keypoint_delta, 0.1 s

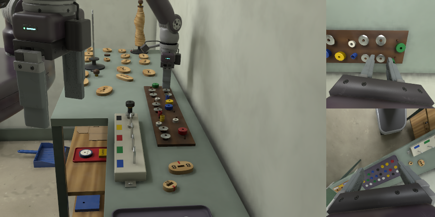R -136 178 424, 0 100 0, 20 0 98, 94. L 33 398 1181, -1 100 -1, 4 1 100, 35. Base. Camera 442, 2 39 92, 100 -5 0

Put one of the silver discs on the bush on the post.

R500500500500500500500500500 L502503501 B500500500
